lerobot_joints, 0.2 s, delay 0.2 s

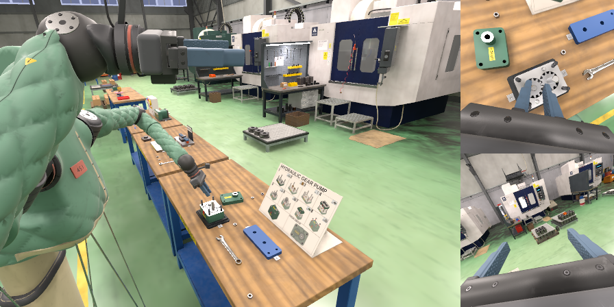R joints 49 79 0 133 57 -69 -129, 599 -457 873, 100 3 -7, 2 -99 -11, 110. L joints 55 79 -89 130 -143 48 53, 575 368 143, 48 -14 -87, -29 -96 0, 22. Torso joints 899. Base. Camera 539 -869 881, 12 91 -38, 99 -16 -5
{"right_j1.pos": 49.3, "right_j2.pos": 78.8, "right_j3.pos": -0.5, "right_j4.pos": 133.4, "right_j5.pos": 57.1, "right_j6.pos": -69.3, "right_j7.pos": -128.6, "right_grip.pos": 100, "left_j1.pos": 54.8, "left_j2.pos": 78.6, "left_j3.pos": -89.0, "left_j4.pos": 129.9, "left_j5.pos": -143.5, "left_j6.pos": 48.4, "left_j7.pos": 52.9, "left_grip.pos": 20, "t1.pos": 899.1, "forward.pos": 0.0, "left.pos": 0.0, "turn_left.pos": 0.0}

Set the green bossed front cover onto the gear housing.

{"right_j1.pos": 49.3, "right_j2.pos": 78.8, "right_j3.pos": -0.5, "right_j4.pos": 133.4, "right_j5.pos": 57.1, "right_j6.pos": -69.3, "right_j7.pos": -128.6, "right_grip.pos": 100, "left_j1.pos": 55.0, "left_j2.pos": 78.7, "left_j3.pos": -88.7, "left_j4.pos": 130.2, "left_j5.pos": -142.9, "left_j6.pos": 48.7, "left_j7.pos": 52.7, "left_grip.pos": 20, "t1.pos": 899.2, "forward.pos": 0.0, "left.pos": 0.0, "turn_left.pos": 0.0}
